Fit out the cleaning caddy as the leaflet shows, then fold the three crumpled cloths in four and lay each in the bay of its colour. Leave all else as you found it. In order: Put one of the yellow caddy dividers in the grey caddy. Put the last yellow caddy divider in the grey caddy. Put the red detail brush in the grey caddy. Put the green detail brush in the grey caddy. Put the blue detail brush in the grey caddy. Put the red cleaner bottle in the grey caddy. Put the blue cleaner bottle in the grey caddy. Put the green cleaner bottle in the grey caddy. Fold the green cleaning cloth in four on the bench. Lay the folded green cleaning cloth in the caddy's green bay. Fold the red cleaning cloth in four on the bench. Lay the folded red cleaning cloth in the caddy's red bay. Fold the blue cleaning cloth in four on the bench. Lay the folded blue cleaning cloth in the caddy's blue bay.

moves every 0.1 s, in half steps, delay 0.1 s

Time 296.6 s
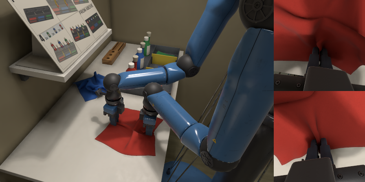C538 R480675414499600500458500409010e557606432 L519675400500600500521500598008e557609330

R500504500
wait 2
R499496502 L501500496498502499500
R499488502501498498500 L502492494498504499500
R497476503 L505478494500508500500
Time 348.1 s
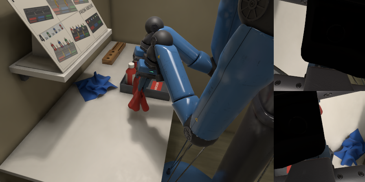C538 R506628441476596487404474490006e589609436 L509628418473596508596526511006e550608347

hold
B500499499
B497495493
B491489482
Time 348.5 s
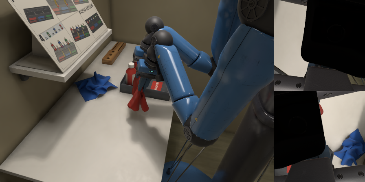C538 R506628441476596487404474490006e590609436 L509628419473596508596526510006e550608347

L503498503 B485482471
B481475461
B477470454
B474467449
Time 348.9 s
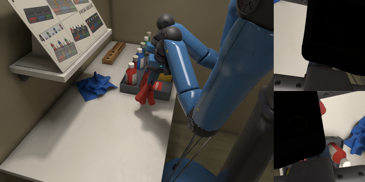C538 R521628456475596489403475500006e601609442 L521628433474596511597526501006e555608356

B473467446
B474468447
B476470451
B479473457
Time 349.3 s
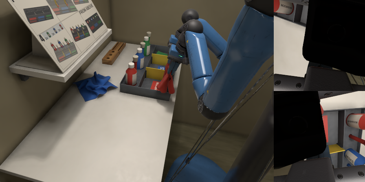C538 R550628477473596493405474515006e626609449 L547628454476596515595526485006e567608373

B483478465
B488485475
B494492487
hold
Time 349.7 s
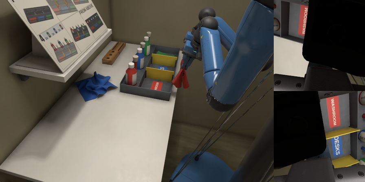C538 R569628487472596496407474524006e643609452 L563628465477596517594526476006e576608383

hold
hold
hold
hold
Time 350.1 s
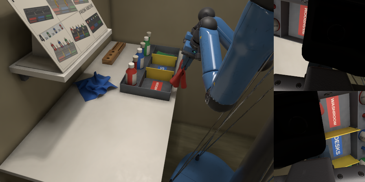C538 R567628486473596496406475524006e644609452 L562628464478596517594526476006e576608383

hold
hold
hold
hold
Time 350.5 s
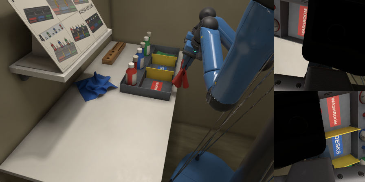C538 R568628487472596496406474524006e644609452 L563628465478596517594526476006e576608383

hold
hold
R504504501500500497500 L504504501500500497500
R506510499498500496500 L506510499498500496500
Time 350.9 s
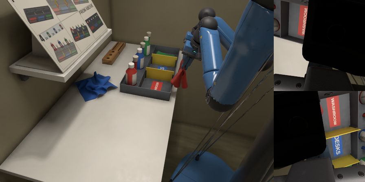C538 R568628486473596496406475524006e644609452 L562628464478596517594526476006e576608383

R507520498498500493500 L505520497496500492500
R507528498497500487500 L507528498497500487500
R506532499497500485500 L504532498496500486500
R502532501499500486500 L501532498496500486500
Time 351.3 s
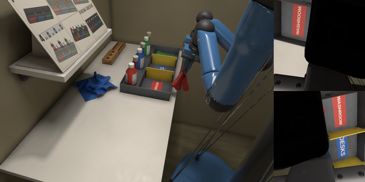C538 R569633486480598494405482524006e644609453 L564633464485598515595518476006e576608382

R493528502498500490500 L493528502498500490500
R483524504498500493500 L483524504498500493500
R474518507 L474518507
R465512510 L465512507500500497500
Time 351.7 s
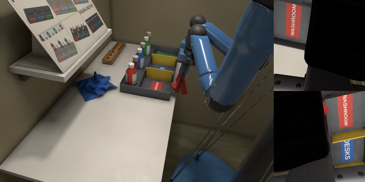C538 R567639487487599493404489524006e641609455 L561639465492599513596511476006e575608382

R460510511500500500500 L460510511
R457508511 L457508511
R454506511 L455506510
R454506511 L455506510
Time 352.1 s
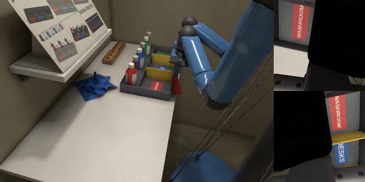C538 R558641489487599493404490524006e634609459 L552641467493599513597510476006e573607385

R457508511500500500500 L457508511
R458510510 L457510511
R460512511500500500500 L458514510
R463516511 L461516509
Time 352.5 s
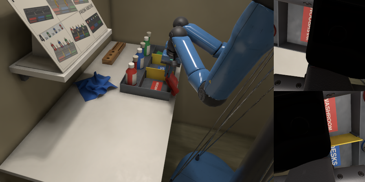C538 R548644492488599492404490524006e625608462 L543643470493599513597510476006e570607388

R464518509501500498500 L464518509500500497500
R465520507500500497500 L465520507
R465522507 L466522506
R467522509 L467522509498500499500
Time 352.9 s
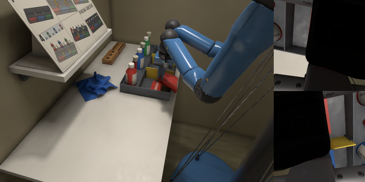C538 R540648494489599492403492524006e618607465 L535648471494599512597509476006e567606391

R470522509500500497500 L470522509500500497500
R472524508 L471524507500500497500
R474524507500500497500 L475524505500500497500
R478522505500500497500 L478524505500500497500
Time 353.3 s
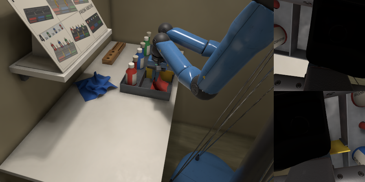C538 R534654496491599491403494524006e612605468 L528653473496599512597507476006e564604394

R482522503500500497500 L482524503500500497500
R485522503 L485522503500500497500
R490522502500500497500 L490520502
R495518503 L494518501500502497500
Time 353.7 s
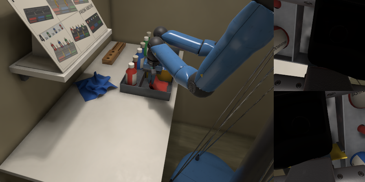C538 R530659496493599491403496524006e607603470 L524659474498599512597504476006e562603396

R496512502 L497512500
R499506502 L499506502
R500502500 L500502500
hold
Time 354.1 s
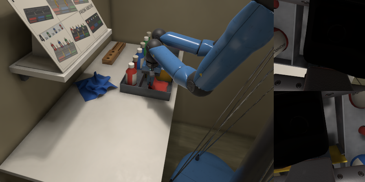C538 R529661497494599491403496524006e606602470 L523661475500599511597503475006e561603397

hold
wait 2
R500502500 L497502500
R499504502502500501500 L497504500500500503500
R496506502502500504500 L497506500
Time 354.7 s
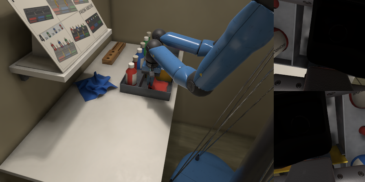C538 R529662497494599491403496524006e606602470 L523662475499599511597504475006e561603397

R494510501501500506500 L496510502501500506500
R493512502502500507500 L493512502502500507500
R493514502501500508500 L493514502502500507500
R493514502501500508500 L492512501501500508500
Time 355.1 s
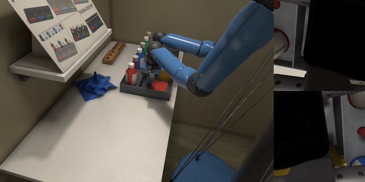C538 R527664497489599492403492524006e607603470 L522664475495599512597508475006e561603397

R493512502502500507500 L494512501501500508500
R494510501502500507500 L494512501502500507500
R494508501502500507500 L494510501503500505500
R496506502 L497506500
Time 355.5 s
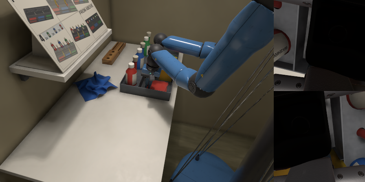C538 R526667497484598493404486524006e608603470 L520667475489598514596514476006e562603396

L498502499500500503500
R500502500 L500500500
R500500500 L500500500
hold
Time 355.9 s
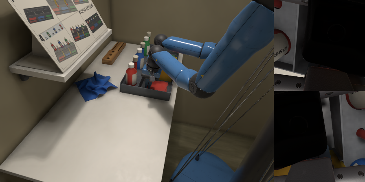C538 R526668498483598493404485524006e608603469 L520668475488598514596515476006e563604396

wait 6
R502498501502500501510 L500500500500500500505
R502498501502500501511 L500500500500500500511
hold
R500500500499500502516 L500498500502500501517
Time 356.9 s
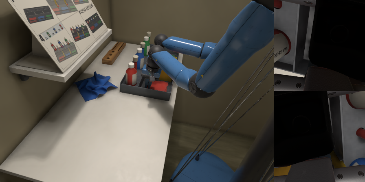C538 R526667498483598494404484524007e609604469 L520668475488598514596515476006e562604396

hold
R498500499500500500505 L500500500499500502510
R498498499502500501500 L498498499499500502500
hold
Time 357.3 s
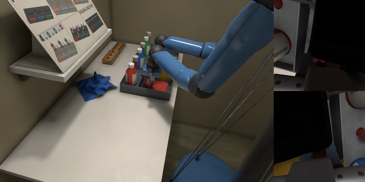C538 R525667498482598494404484524028e609604469 L520668475487598514596516476028e563604396

R500496500500500503500 L500496500502500504500
R497492500501500506500 L499492502
R497488500502500507500 L496488502502500507500
R496484502504500508500 L494484501502500510500
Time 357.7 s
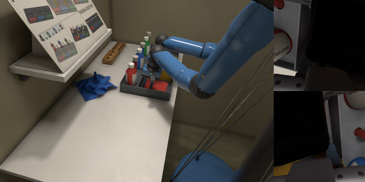C538 R525667498479598494405481524028e610604469 L519667475485598515595518476028e563604395

R497478500502500507500 L497480500501500508500
R498474499502500507503 L498474499502500507504
R503468497501500506500 L503468497
R508464496500500503508 L509464495500500503508
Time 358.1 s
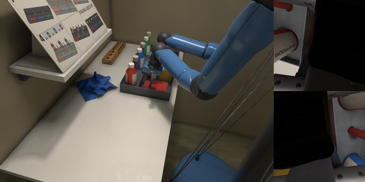C538 R524662498474596496406475523028e613605468 L518662476479596516594525476028e565605393

R514460496 L514460493
R518458494500500497512 L519458487498498499512
R524454494500498497500 L524454484498496496500
R528454492501496496500 L527454480497496497500
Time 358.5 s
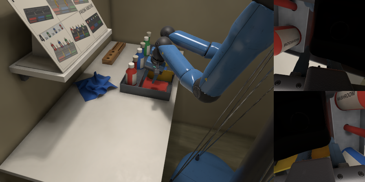C538 R527653497473596496406475523040e615606467 L521653474478596516594525477040e566605391

R528458492 L527458480497496497500
R524464494500498497500 L523464482
R517474496500498497500 L519474487498498499500
R510484498 L512484492
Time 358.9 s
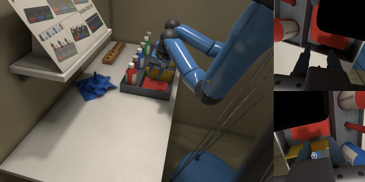C538 R533644495475597496405477521040e618607465 L527644470479597514595523479040e568606389

R506494499 L504492498498500499500
L500498500
R500500500
hold
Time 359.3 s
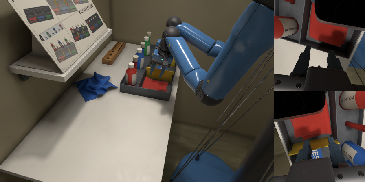C538 R534642495476597496405477521040e618607465 L528642469480597513595523479040e568606389

R500498500 L500500497
R503496500501502498500 L496498492499502502500
R508492499503504500500 L493496486497506500500
R515486497504506501500 L486494476493514502500
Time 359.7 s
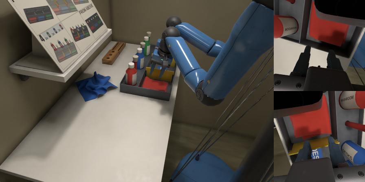C538 R535642495477597497405478521040e618607465 L528642468480597513595523479040e568606388

R522482495504508501500 L481494463491518505500
R528476495504512501500 L476492454488522505500
R531476494506514502500 L475492448486526504500
R529478493506512502500 L476496451486528504500
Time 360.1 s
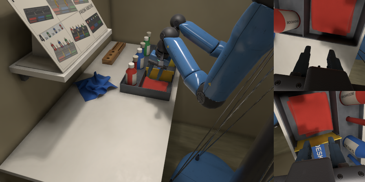C538 R539638494476597501407476527040e622608463 L524641460479597509591523465040e568607385

R530482491504512501500 L476502457485528506500
R532486490503510500500 L478508461485528506500
R530490489501510498500 L481512466486528504500
R529492487500510500500 L483514470485526503500
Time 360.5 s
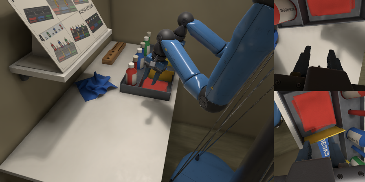C538 R546634492475597507410474534040e629609460 L519641451477597504580521444040e569608381

R530494486500508500500 L485516472485526503500
R531494487498508499500 L485516472485528503500
R531494487498508499500 L483514470485528503500
R529494487500508500500 L483514470486528504500
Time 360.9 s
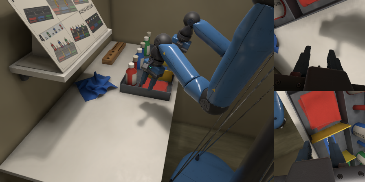C538 R553632490476597509412474540040e634609458 L515644444475597498566515426040e570608379

R529492487500508500500 L485516472486528504500
R530492486500508500500 L485516472485526503500
R530494486500508500500 L485514472485526503500
R527496489500508500500 L485512474487524503500
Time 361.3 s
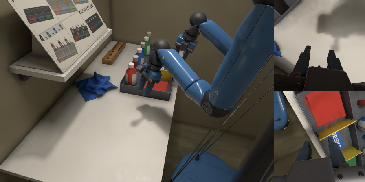C538 R559630487476597510415474546040e640609455 L511648438472596492548508413040e571608377

R523494491500508500500 L487512479490520502500
R516496493 L492508485493514502500
R509498495 L495504491494510501500
hold
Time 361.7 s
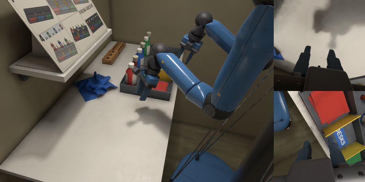C538 R564629484476596512417474550040e645609454 L509650433469594490534501406040e572609374

R500500500500502500500 L498500499499500502500
hold
hold
L502500501
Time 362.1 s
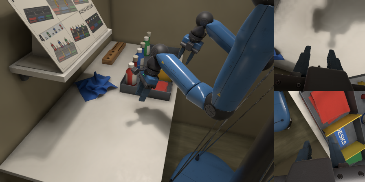C538 R565630484477597512418474551040e646609454 L508651433468594489532500405040e572609374

hold
B502499501
B507498506
B515498513
B522497520
B528495525
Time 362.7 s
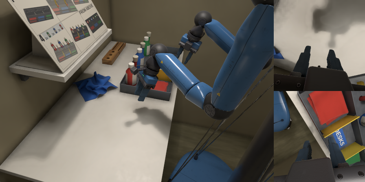C538 R561629485476596511417473549040e642609456 L506650432468594488534500406040e570609376

R495502503500500497500 B533495529
B536495531
B535495532
B533494531
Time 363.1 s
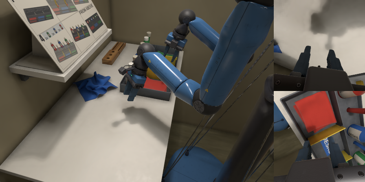C538 R543629489476597509413474542040e627609467 L493651432469594485542500409040e562609381

R503498497 B531495528
B527496524
B520497518
B513498511
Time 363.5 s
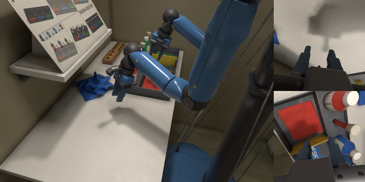C538 R526630491476597507409475534040e611609477 L480651430471594483550500413040e554609385

B505499505
hold
hold
hold
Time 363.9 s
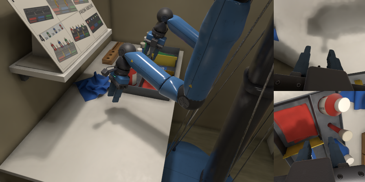C538 R521630492476597507409475532040e607609479 L477651429471594482552500414040e552609386

hold
hold
hold
hold
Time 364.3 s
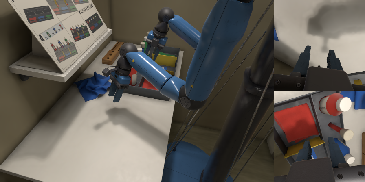C538 R522629492475597507409475532040e607609479 L477651429471594482552500414040e552609386

hold
L495502503
L484510510499502502500
L469518518498504506500
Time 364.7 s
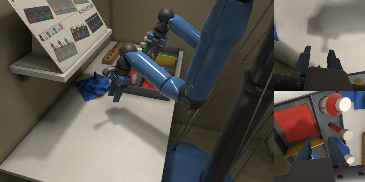C538 R522629491475597507409474532040e607609479 L477651429471594482552500414040e551609386

L457526524496506507500
L446530531495508509500
L442534535495508509500
L441532537497508510500
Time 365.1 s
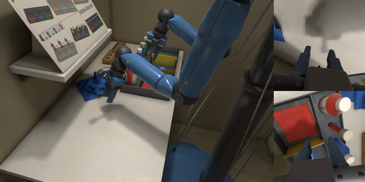C538 R522629492475597507409475532040e607609479 L468656435466592481548500412040e546608391

L444528536498508509500
L448524537498506506500
L450520539498504506500
L452516538
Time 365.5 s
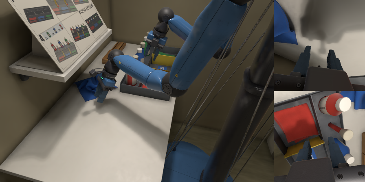C538 R522629491475597507409475532040e607609479 L456663443459589480543500410040e537605400

L455512538500502503500
L458512538500504503500
L459514536
L464514530
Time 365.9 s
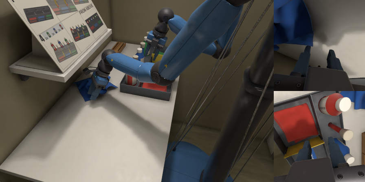C538 R522629492475597507409475532040e607609479 L445667451457588480541500409040e528599409

L472514524500502500500
L482518519
L488518511501500498500
L495516506503500497500
